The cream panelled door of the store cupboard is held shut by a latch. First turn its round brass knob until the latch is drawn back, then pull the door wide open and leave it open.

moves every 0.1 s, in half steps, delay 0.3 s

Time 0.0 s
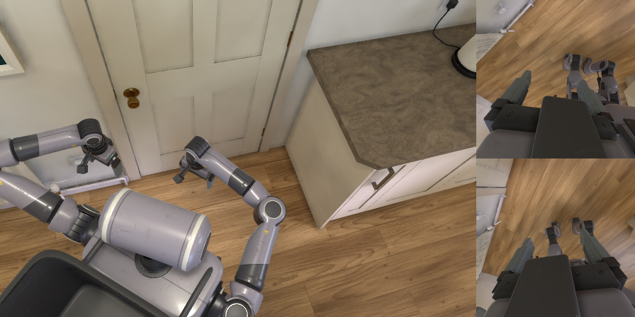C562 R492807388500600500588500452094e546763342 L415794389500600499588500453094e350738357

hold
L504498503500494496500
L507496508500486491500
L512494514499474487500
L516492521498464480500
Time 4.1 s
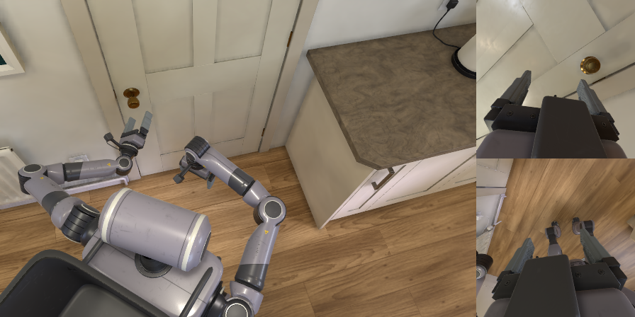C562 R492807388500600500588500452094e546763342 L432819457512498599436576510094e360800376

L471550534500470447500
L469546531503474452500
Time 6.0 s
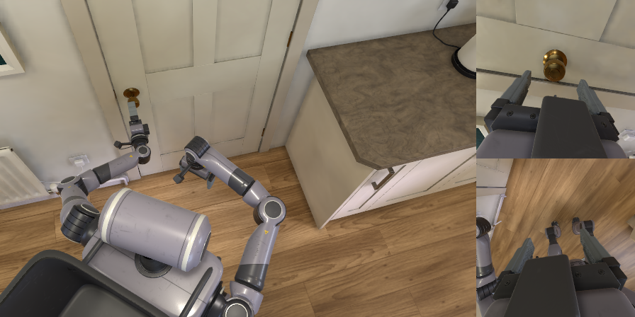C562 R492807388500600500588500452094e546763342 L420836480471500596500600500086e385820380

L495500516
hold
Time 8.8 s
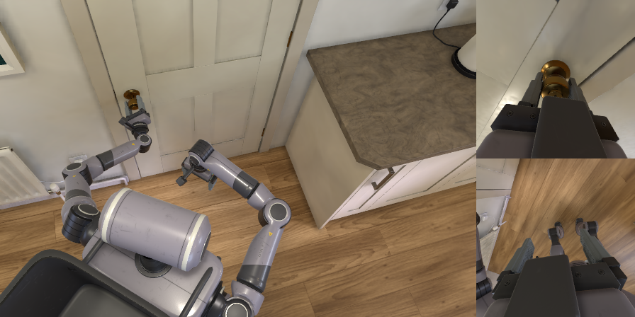C562 R494809387493600506586509450094e553765340 L419836487469500595416546473050e386814387

R526520490523508526500 L530502435503490485500
R526518490523508526500 L530502435505492477500
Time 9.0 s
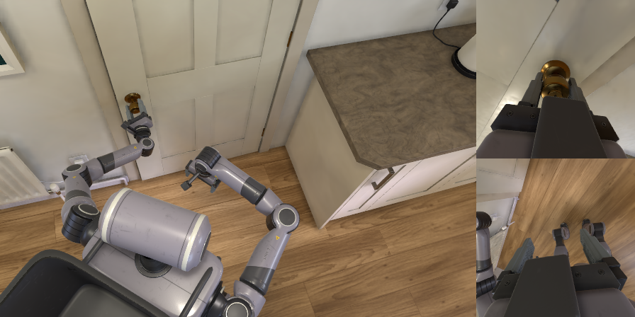C562 R496811387486598514583520448094e561769336 L421836481466501594417547470050e386815385

R526518490523510526500 L531502440508494473500
R526518490522510524500 L529502445508494473500
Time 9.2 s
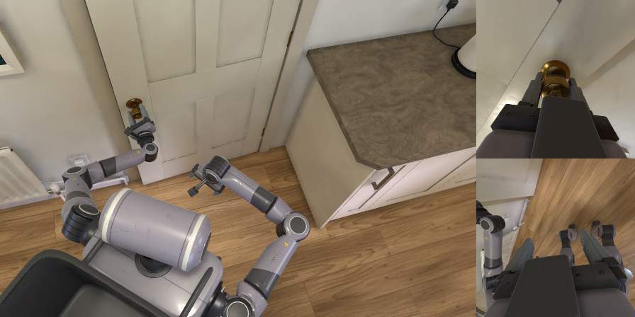C562 R499813385477595524579532448094e569773331 L424836474463502593421552467050e386817384

R526518490522508524500 L527502451508496473500
R529516491523508526500 L527502453510496472500
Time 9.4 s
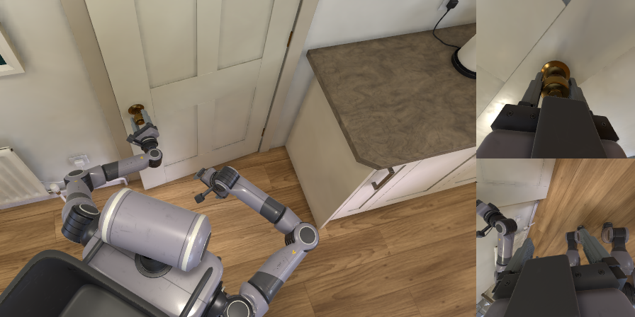C562 R502815384470589533574544449094e575778324 L428836467460503592428561466050e387820382

R528516489523508526500 L528504455510496472500
R528516489523508526500 L529504454510496472500
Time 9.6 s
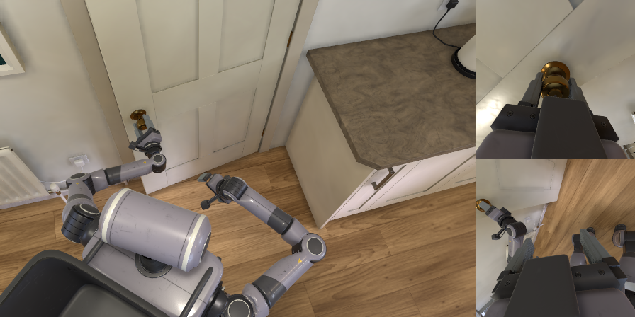C562 R505817383463583542568555451094e581783317 L431836461459505591435569467050e389822380

R527514492522508527500 L530504456511498471500
R529514491521510525500 L530504456511498471500
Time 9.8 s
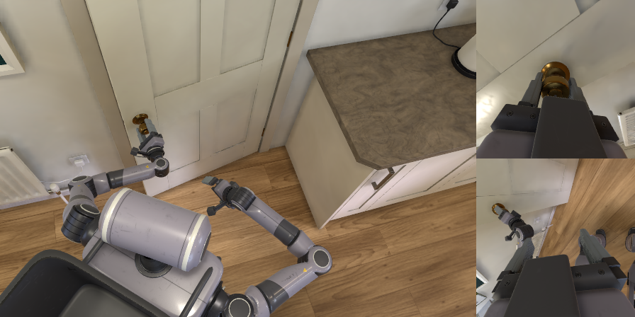C562 R508819382457575550561565454094e586788308 L434836456458506591444577469050e390824379

R528516489522510524500 L531504458512498473500e520516487
R530514488523510526500 L533504457512498473500
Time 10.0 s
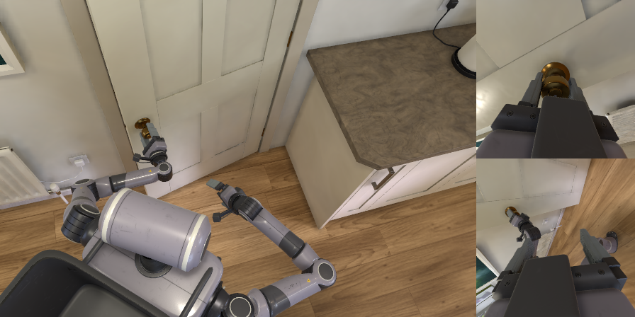C562 R511821381452566558553574459094e589792299 L437836451458506590452583472050e392827377

R531514490523508526500 L535504456512498473500
R531514490523508526500 L538504454513500474500e529528470
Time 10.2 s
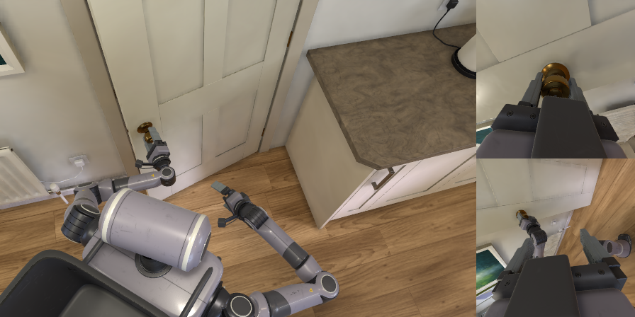C562 R515823380449557565544582463094e590796290 L440836447458506590462589476050e395829375

R531514490523510526500 L540504453515500473500e538536456
R533512489523510526500 L543506453515500473500e544538444
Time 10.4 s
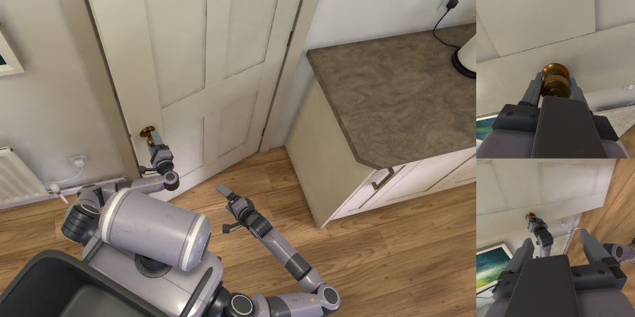C562 R518824378446545571535589470094e591798282 L444836442457505590471594480050e398831373

R533512489522510524500 L541506454514500476500e548536439
R535514490522510524500 L540506457513500479500e548530439
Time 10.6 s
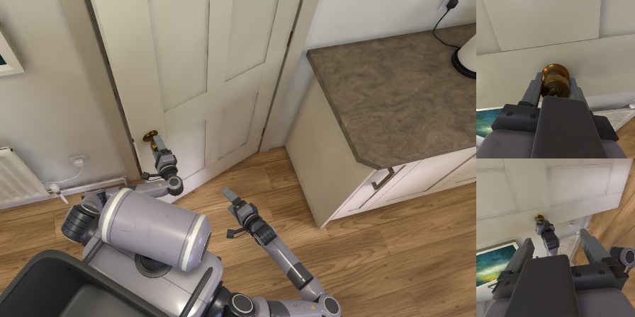C562 R521826377445534576526594477094e591800275 L448836437457504590480597486050e402834369

R531512490522508522500 L536506462511498483500e546524447
R526508493520506519500 L533506468513498482500e539514463
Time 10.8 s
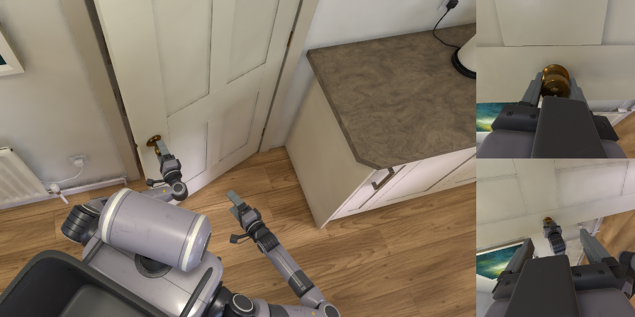C562 R525827375445522581516597485094e591800271 L453835432457502590488599492049e407838363

R519508494512504514500 L523506476510498485500e528508476
R513504495508504510500 L515508485508498489500e519506480
